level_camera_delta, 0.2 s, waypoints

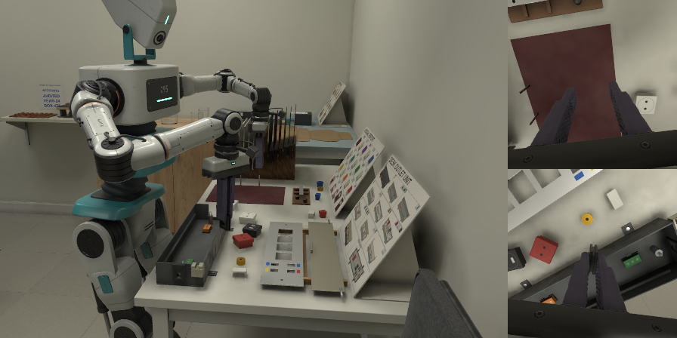R -74 439 1144, -3 100 4, -70 0 -72, 11. L 27 429 1674, 0 100 0, -10 0 -100, 50. Base. Camera 579, 0 26 97, 100 -1 0

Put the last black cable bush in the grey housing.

R489500555503485500489 L500500500 B500500500
